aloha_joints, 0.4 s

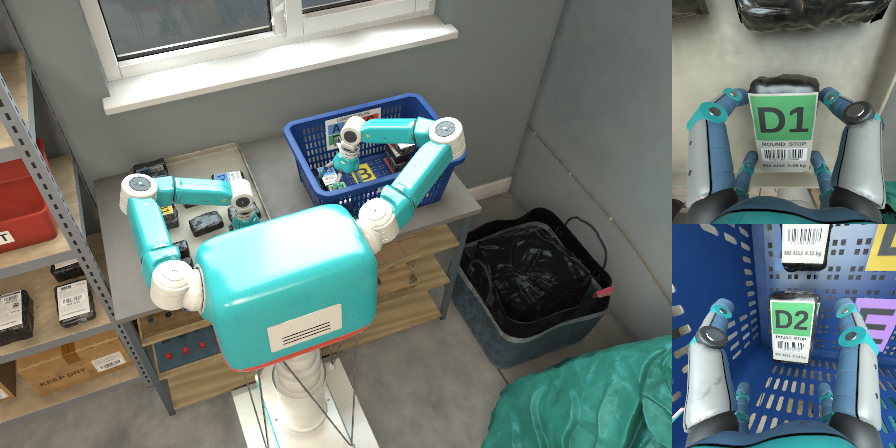R joints 98 88 -94 121 -71 68 2, 401 -307 131, 1 19 -98, -71 -69 -14, 126, tips 0 -72 123, 73 0 123, 0 73 123, -73 0 123. L joints 97 29 -92 107 -90 71 51, 368 28 29, 1 1 -100, 70 -72 0, 99, tips 0 57 124, 55 0 124, 0 -56 124, -55 0 123. Torso joints 337. Base. Camera -848 212 1447, 62 -25 -75, -37 -93 0
[1.691, 0.513, -1.600, 1.876, -1.574, 1.248, 0.892, 0.79, 0.000, 0.057, 0.124, 0.055, 0.000, 0.124, 0.000, -0.056, 0.124, -0.055, 0.000, 0.123, 1.716, 1.535, -1.640, 2.104, -1.234, 1.179, 0.042, 1.00, 0.000, -0.072, 0.123, 0.073, 0.000, 0.123, 0.000, 0.073, 0.123, -0.073, 0.000, 0.123, 0.337, 0.000, 0.000, 0.000]

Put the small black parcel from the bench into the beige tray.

[1.726, 0.550, -1.567, 1.902, -1.527, 1.277, 0.881, 0.97, 0.000, 0.068, 0.124, 0.068, 0.000, 0.124, 0.000, -0.070, 0.124, -0.069, 0.000, 0.123, 1.933, 1.506, -1.562, 2.035, -1.052, 1.399, 0.095, 1.00, 0.000, -0.072, 0.123, 0.072, 0.000, 0.123, 0.000, 0.072, 0.123, -0.072, 0.000, 0.123, 0.335, 0.000, 0.000, 0.000]
